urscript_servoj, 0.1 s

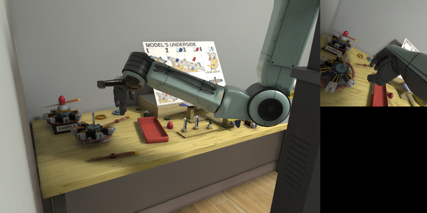R joints -68 0 109 -51 -80 61, 417 378 923, 36 3 -93, 93 3 36, 27, tips 20 33 149, 31 79 150, 8 79 149, -14 48 79. Torso joints 706. Camera -414 446 1196, 92 -23 -31, -24 -97 2
servoj([-1.1858, 0.0060, 1.9050, -0.8936, -1.4045, 1.0672])
rq_move(196)
set_thumb([0.020, 0.033, 0.149])
set_index([0.031, 0.079, 0.150])
set_middle([0.008, 0.079, 0.149])
set_ring([-0.014, 0.048, 0.079])
set_torso([0.706])

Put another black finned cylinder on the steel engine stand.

servoj([-1.1853, 0.0070, 1.9100, -0.8931, -1.4087, 1.0618])
rq_move(195)
set_torso([0.698])
